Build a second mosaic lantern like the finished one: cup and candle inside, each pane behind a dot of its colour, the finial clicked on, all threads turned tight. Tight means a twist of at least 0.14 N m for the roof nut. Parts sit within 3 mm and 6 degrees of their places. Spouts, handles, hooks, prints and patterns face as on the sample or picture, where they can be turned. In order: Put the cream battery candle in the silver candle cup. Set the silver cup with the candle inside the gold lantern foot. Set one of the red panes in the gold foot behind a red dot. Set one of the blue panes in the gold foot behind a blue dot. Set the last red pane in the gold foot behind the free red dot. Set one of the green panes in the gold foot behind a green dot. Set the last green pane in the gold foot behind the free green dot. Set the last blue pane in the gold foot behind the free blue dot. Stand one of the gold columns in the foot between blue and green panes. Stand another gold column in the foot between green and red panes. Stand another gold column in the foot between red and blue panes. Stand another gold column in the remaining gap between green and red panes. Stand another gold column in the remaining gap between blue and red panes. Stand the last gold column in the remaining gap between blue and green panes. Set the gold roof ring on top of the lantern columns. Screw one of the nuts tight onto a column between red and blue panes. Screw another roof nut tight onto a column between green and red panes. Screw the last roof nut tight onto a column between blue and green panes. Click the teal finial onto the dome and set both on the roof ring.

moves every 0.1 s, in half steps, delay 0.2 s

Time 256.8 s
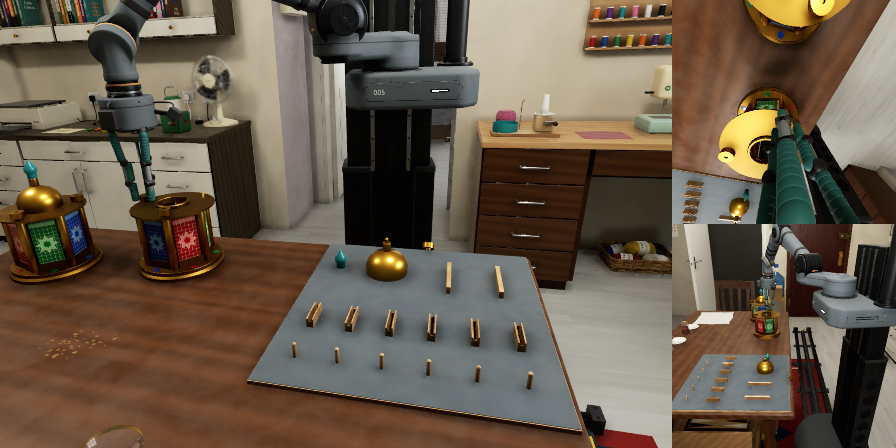C522 R395570473499600500435500576024e439457484

R503500499498608499500
R503500499498608499500
R503500499498608499500
R503500499500608500500
R503500499498608499500
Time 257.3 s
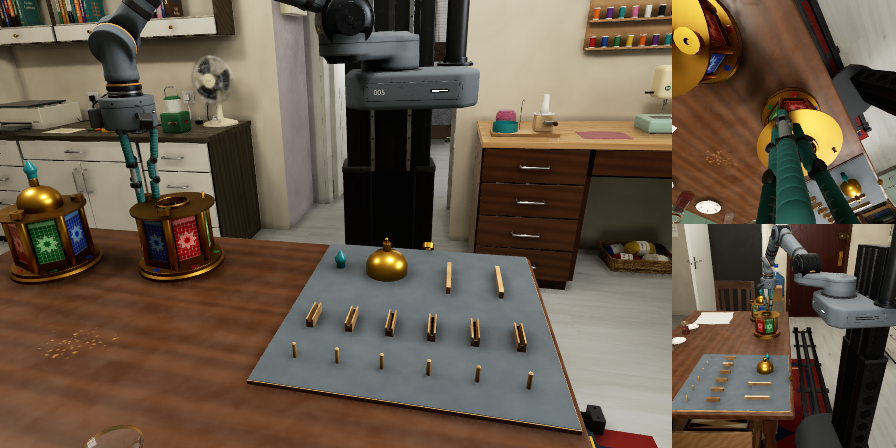C522 R395570473499600500530501596024e441458483

R503500499498608499500
R503500499500608500500
R501500498500608500500
R501500498498608499500
R503500499498606499500
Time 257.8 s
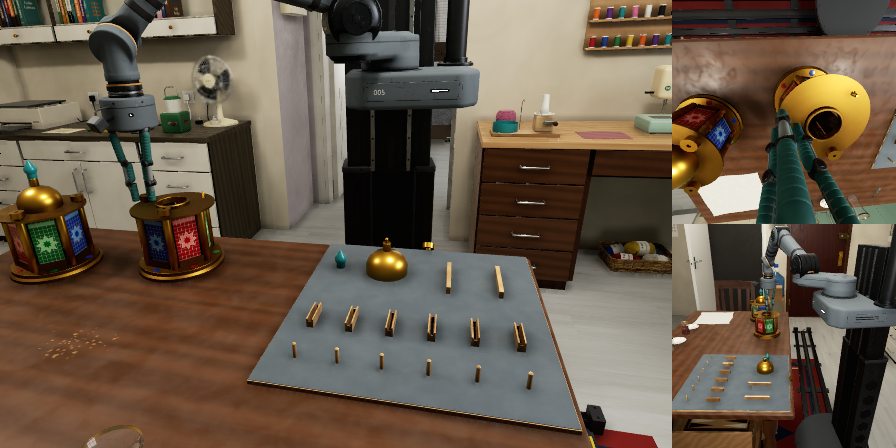C522 R395570473498600500596501527024e443460481

R503500499500592500500
R503500499500574500500
R501500498500544500500
hold
hold
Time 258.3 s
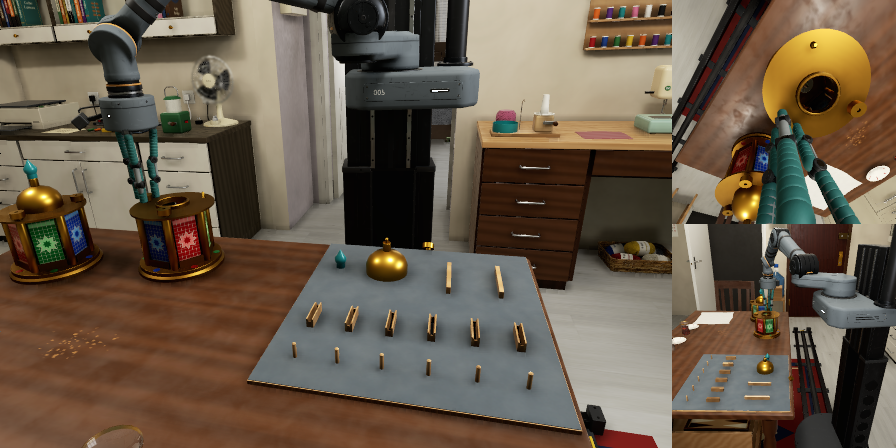C522 R395570473498600501591502459024e444462481

R503500499498504499510
R503500499498504499509
hold
hold
hold
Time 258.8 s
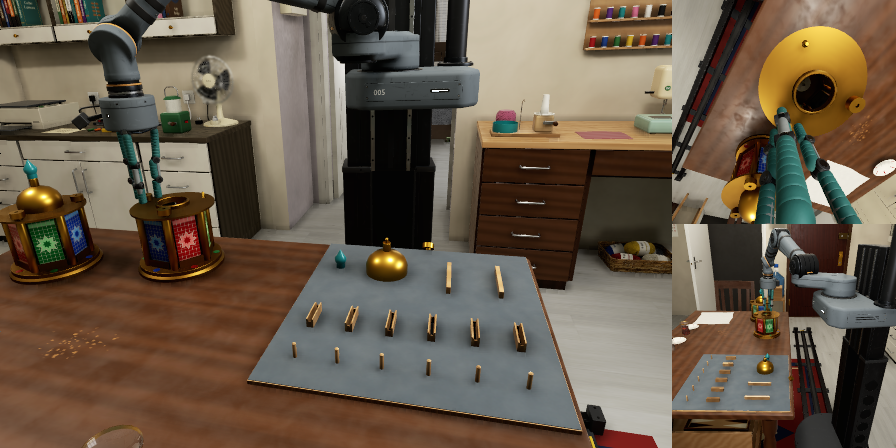C522 R396570473499600500590501456033e444462481

R498500499
hold
hold
hold
R500480500
R500462500
